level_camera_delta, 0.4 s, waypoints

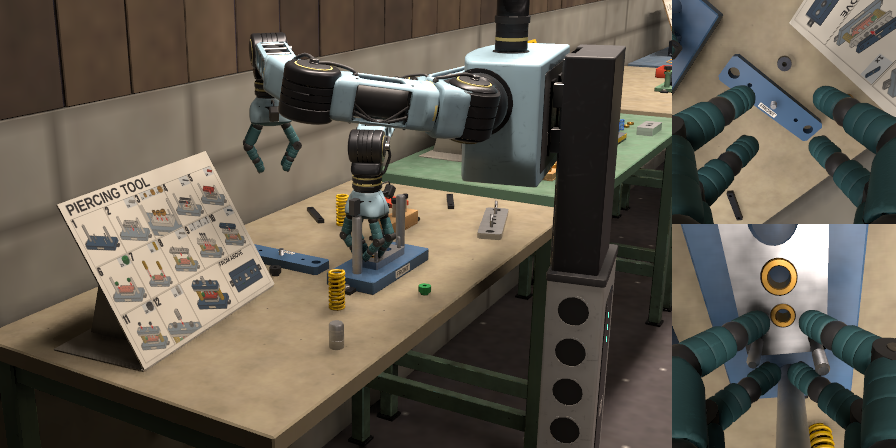R 58 607 1732, 0 100 0, 80 0 -60, 17, tips 19 -16 130, 19 17 130, -19 10 128, -19 -10 128. L -129 420 1738, 1 100 0, -99 1 -14, 34, tips 19 25 131, 19 -25 131, -19 -25 131, -19 25 131. Base. Camera 665, 0 30 95, 100 1 0

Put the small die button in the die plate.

R500492501500500500503t500499500i500502500m500500500r500500500 L500500500500500500501t500500500i500500500m500500500r500500500 B500500500
